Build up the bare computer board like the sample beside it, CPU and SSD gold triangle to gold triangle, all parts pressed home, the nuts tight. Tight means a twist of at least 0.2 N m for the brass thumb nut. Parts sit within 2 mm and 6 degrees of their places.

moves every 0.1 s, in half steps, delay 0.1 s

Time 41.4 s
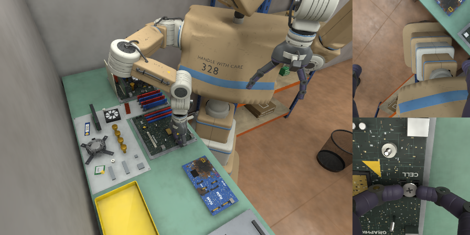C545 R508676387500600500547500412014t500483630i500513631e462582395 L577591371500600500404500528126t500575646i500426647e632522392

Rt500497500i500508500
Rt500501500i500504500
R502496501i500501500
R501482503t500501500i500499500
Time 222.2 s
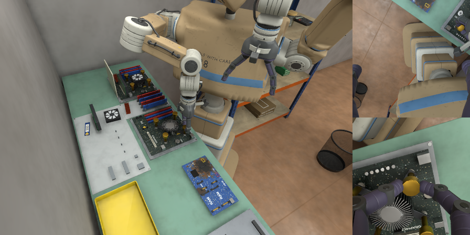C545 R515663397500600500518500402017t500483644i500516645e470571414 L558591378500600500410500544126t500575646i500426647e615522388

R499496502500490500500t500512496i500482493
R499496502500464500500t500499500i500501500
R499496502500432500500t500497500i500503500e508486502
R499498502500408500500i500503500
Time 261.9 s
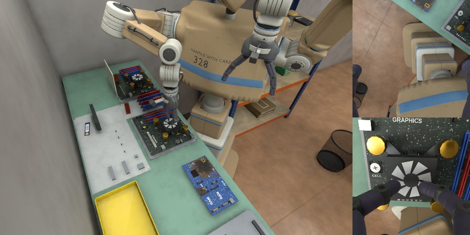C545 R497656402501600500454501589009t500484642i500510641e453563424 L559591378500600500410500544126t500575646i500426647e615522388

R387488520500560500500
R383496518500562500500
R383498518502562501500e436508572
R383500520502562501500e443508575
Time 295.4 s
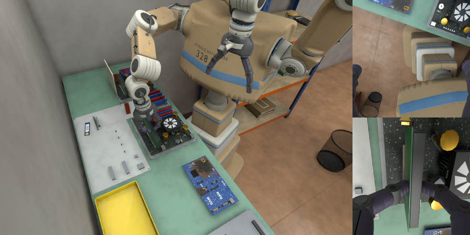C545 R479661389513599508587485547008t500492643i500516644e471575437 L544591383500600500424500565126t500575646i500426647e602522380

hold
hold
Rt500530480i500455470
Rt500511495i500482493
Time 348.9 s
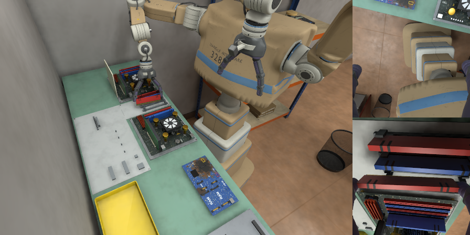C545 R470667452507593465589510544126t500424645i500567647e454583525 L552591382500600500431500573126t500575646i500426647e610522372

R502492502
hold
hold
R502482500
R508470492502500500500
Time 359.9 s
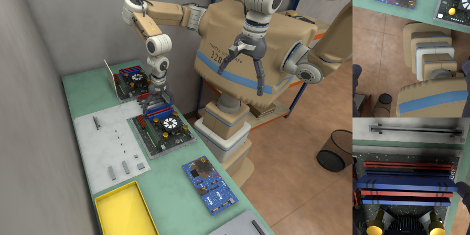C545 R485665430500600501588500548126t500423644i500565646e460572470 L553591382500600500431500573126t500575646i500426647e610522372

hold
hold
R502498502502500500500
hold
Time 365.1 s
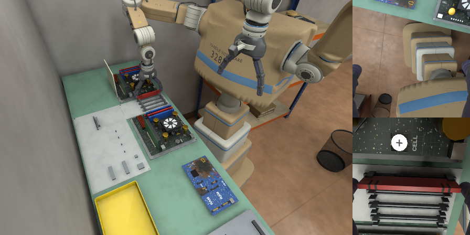C545 R469671464499600500588501548126t500423644i500570647e451577507 L552591382500600500431500573126t500575646i500426647e610522371

hold
hold
hold
hold
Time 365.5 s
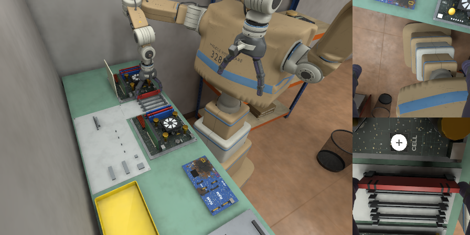C545 R469671464499600500588501548126t500425645i500568646e451577507 L552591382500600500431500573126t500575646i500426647e610522371

R502482500
R504468496
R511462479
R524462459
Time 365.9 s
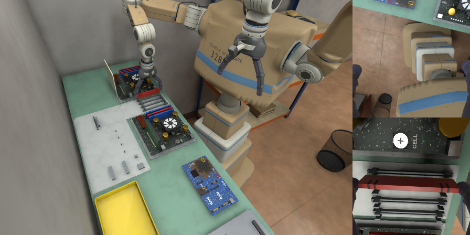C545 R469667463499600500588501548126t500425645i500567646e452575508 L552591382500600500431500573126t500575646i500426647e610522371

R538474430e508474417
R549486405e516482387
R555494395e524490381
R551498405e529498396
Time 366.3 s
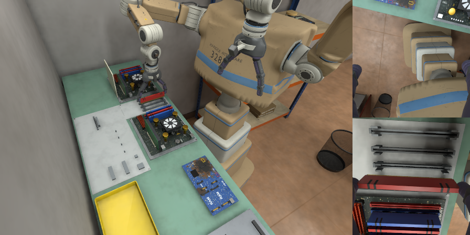C545 R477663447499600500588500548126t500425645i500567646e454570491 L552591382500600500431500573126t500575646i500426647e610522372

R537504432
R524508459
R511506481
R504502496
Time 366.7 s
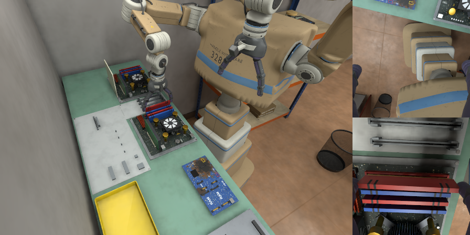C545 R484664434499600500588500548126t500424645i500567646e459571474 L553591382500600500431500573126t500575646i500426647e610522372

hold
hold
hold
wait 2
R500498504
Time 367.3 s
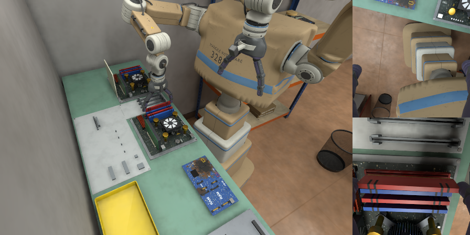C545 R484664433499600500588501548126t500424645i500567646e459571474 L553591382500600500431500573126t500575646i500426647e610522372

Rt500511504i500479504
hold
hold
R500498500498500500500
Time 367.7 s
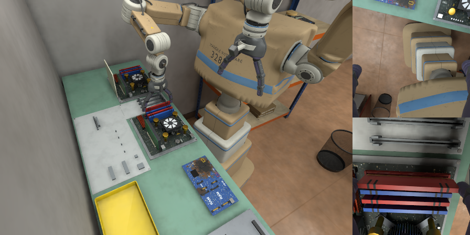C545 R483665434499600500588501548126t500424645i500567647e459571474 L553591382500600500431500573126t500575646i500426647e610522372

R500500500496500498500
R498502502494500498500
R498504502
hold
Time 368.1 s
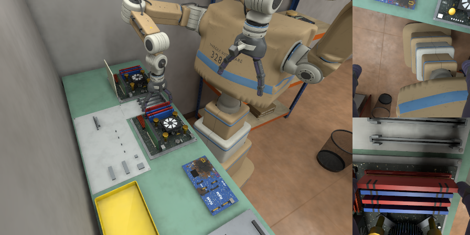C545 R483665434500600497588501548126t500423645i500566647e458572476 L553591382500600500431500573126t500575646i500426647e610522372

R502498500
hold
hold
R504496502498500500500
R504498502
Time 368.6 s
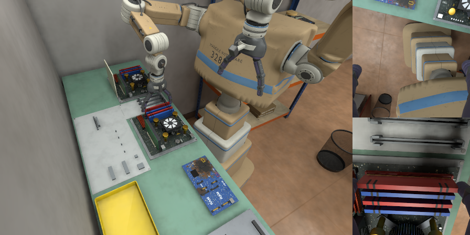C545 R483666434500600497588501548126t500423645i500566647e457572476 L553591382500600500431500573126t500575646i500426647e610522372

R502500502
R502504500
R502506500
R502506502
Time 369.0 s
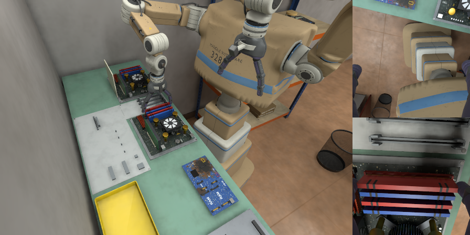C545 R483667433500600496588502548126t500423645i500566647e457573477 L553591382500600500431500573126t500575646i500426647e610522372

hold
hold
Rt500509503i500485503
Rt500503501i500495501
R502496500t500499500i500501500
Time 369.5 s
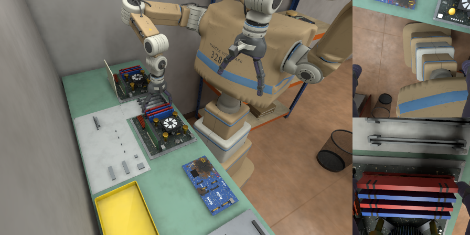C545 R483667434500600496588502548126t500423645i500566647e457574476 L553591382500600500431500573126t500575646i500426647e610522372

Rt500497499i500503500
Rt500495497i500505500
Rt500494496i500512497
Rt500498499i500510497
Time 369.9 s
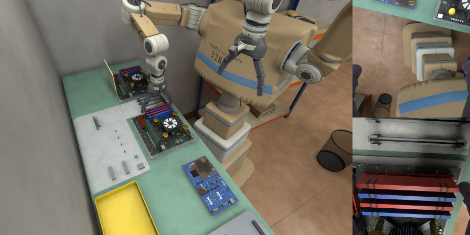C545 R483667433500600496588502548126t500419643i500571647e457573476 L553591382500600500431500573126t500575646i500426647e610522372

Rt500502501
Ri500502499
hold
hold
Rt500501500
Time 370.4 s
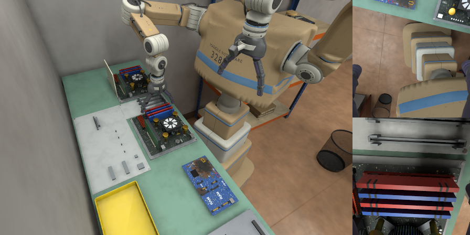C545 R483667433500600496588502548126t500419643i500579644e457573476 L553591382500600500431500573126t500575646i500426647e610522372

R502496502
R502484502
R500474502
R498478498504502500500
R496486494508502502500
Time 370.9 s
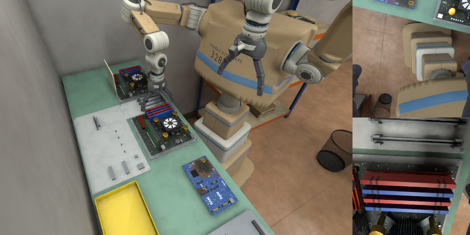C545 R483664434500600496588502548126t500420643i500579644e457572477 L553591382500600500431500573126t500575646i500426647e610522372

hold
hold
hold
hold
R500496500t500512503i500486502
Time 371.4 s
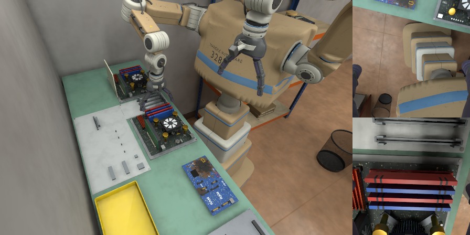C545 R482663433500600499588501547126t500420643i500579644e458571475 L553591382500600500431500573126t500575646i500426647e610522372

R502494500
R502494502i500491502
R502496502t500504501i500493501
Rt500504500i500494500
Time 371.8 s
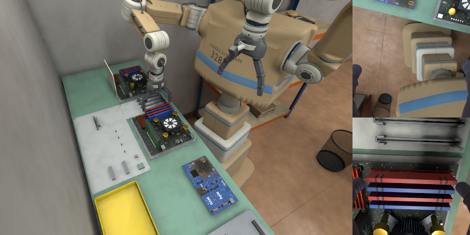C545 R482663433500600499588501547119t500432646i500567646e459570475 L553591382500600500431500573126t500575646i500426647e610522372

Rt500508500i500495500
Rt500506500i500499500
Rt500510503i500480502
Rt500499500i500498500
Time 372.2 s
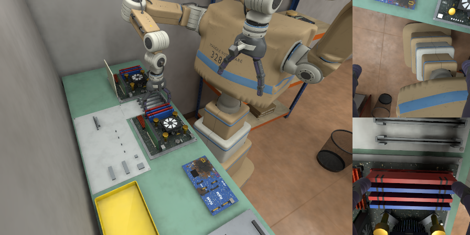C545 R482663433500600499588501547105t500440646i500561647e458570475 L553591382500600500431500573126t500575646i500426647e610522372

Rt500503501i500491501
Rt500498499i500507499
hold
Rt500499499i500506499
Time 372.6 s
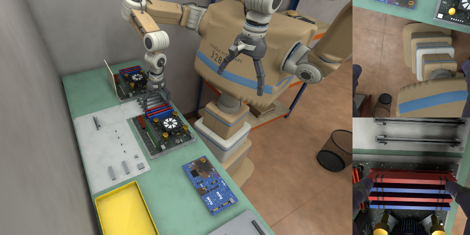C545 R482663433500600499588501548097t500442647i500555648e458570475 L553591382500600500431500573126t500575646i500426647e610522372

hold
R502506502
R502516502
R502522500
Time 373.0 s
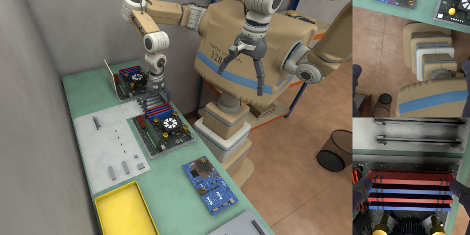C545 R482664433500600499588501548101t500441646i500559647e458571475 L553591382500600500431500573126t500575646i500426647e610522372

R500524502
R502524502t500499500
R502518502
R504500502
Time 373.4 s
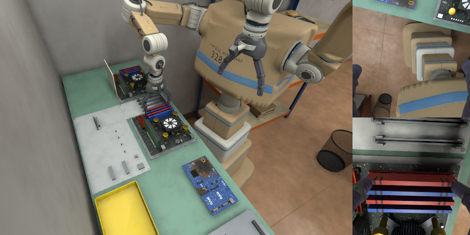C545 R482665433501600500588499548103t500440646i500560645e458572475 L553591382500600500431500573126t500575646i500426647e610522371

R504484500i500498502
R509482488i500499502
R517490479i500499500
R513506483
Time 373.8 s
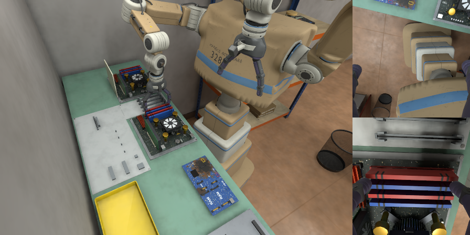C545 R483663431500600500588500548102t500440646i500559647e459571474 L552591382500600500431500573126t500575646i500426647e610522372

R506516494i500500499
R502520500i500501500
R502524502e500512494
R500524504
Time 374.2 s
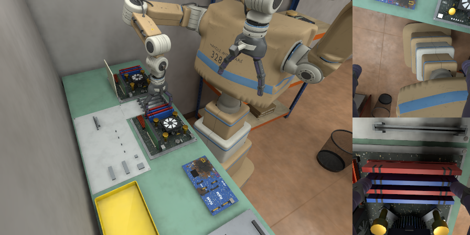C545 R484664429500600500588500548103t500440646i500559645e460572471 L553591382500600500431500573126t500575646i500426647e610522372

R500520504t500501500
R502502504i500500502
R504484502
R509482489
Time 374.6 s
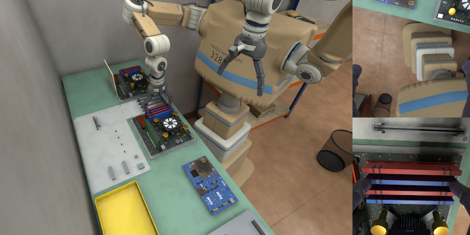C545 R484664429501600500588499548102t500440646i500559646e460572471 L552591382500600500431500573126t500575646i500426647e609522372

R515490479498500502500
R513506483
R508516494
R502520500
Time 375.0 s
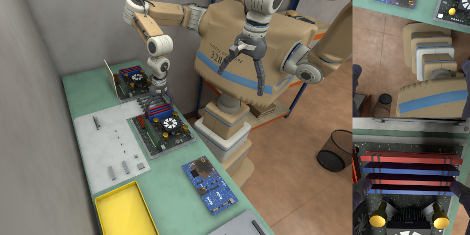C545 R486664426500600500588500548102t500441646i500559647e462571468 L553591382500600500431500573126t500575646i500426647e610522372

R500524502i500499500
R500526502t500499501
R502520502
R502502502
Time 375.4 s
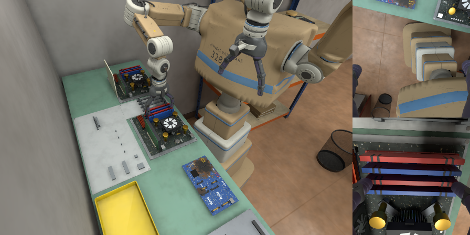C545 R486664426500600500588500548103t500441646i500561645e462572468 L553591382500600500431500573126t500575646i500426647e610522372

R502486500i500497502
R509484487
R517490479i500499501
R513504483i500501500
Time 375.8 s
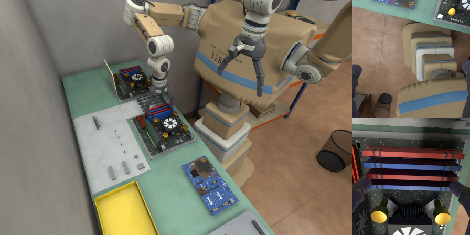C545 R487663424500600499588500548102t500440646i500558647e463571467 L552591382500600500431500573126t500575646i500426647e610522372

R506516494
R502522500
R500524504
R500524504t500501499
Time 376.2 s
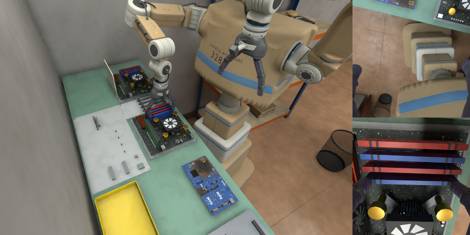C545 R488664422501600500588500548103t500440646i500560646e464572464 L553591382500600500431500573126t500575646i500426647e610522372

R500520506t500501500i500499501
R502502506t500501500
R502484504e502484502
R502482504i500499501e504480502
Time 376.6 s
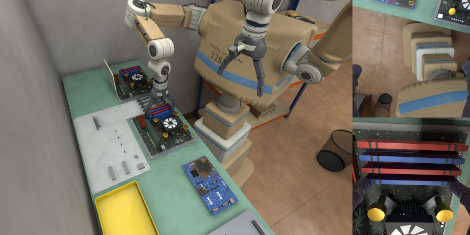C545 R488664422501600500588499548103t500440646i500559646e464573464 L552591381500600500431500573126t500575646i500426647e610522372

Re502492500
R502494502i500501500
Ri500501500
hold
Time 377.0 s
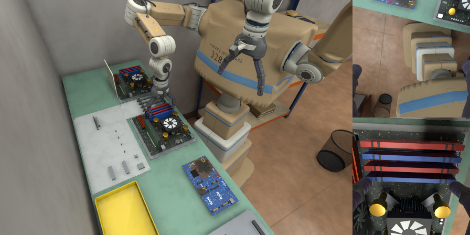C545 R488662422500600499588500548102t500441646i500559647e464570465 L553591382500600500431500573126t500575646i500426647e610522371

hold
R502482502t500496500i500504500
R502464502
R502438502e513444511
R502416504e517428519
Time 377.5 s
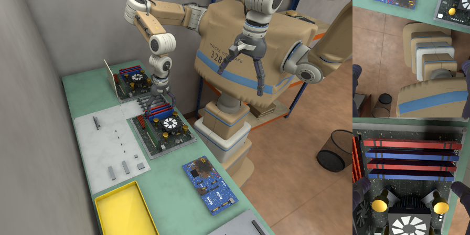C545 R488659422500600499588500548107t500438646i500562647e464568465 L553591382500600500431500573126t500575646i500426647e610522371

R505404514e518428529
R507410524e520430535
R509434524e518446529
R507458522502500500500
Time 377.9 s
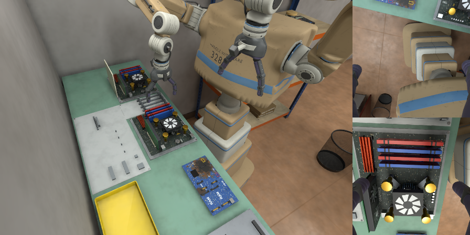C545 R489641424500600499588501548109t500437646i500563647e468553472 L553591382500600500431500573126t500575646i500426647e610522372

R505480514
hold
hold
hold
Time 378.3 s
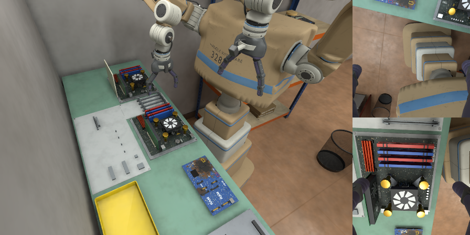C545 R489636427500600500588500548109t500437646i500563647e469548475 L553591382500600500431500573126t500575646i500426647e610522372

hold
hold
hold
R502498502
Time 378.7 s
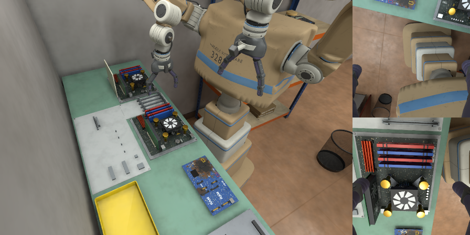C545 R489636427500600500588500548109t500437646i500563647e469548475 L553591382500600500431500573126t500575646i500426647e610522372

hold
hold
hold
hold
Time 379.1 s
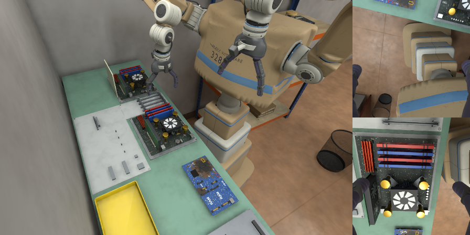C545 R489636427500600500588500548109t500437646i500563647e469548475 L553591382500600500431500573126t500575646i500426647e610522372

done
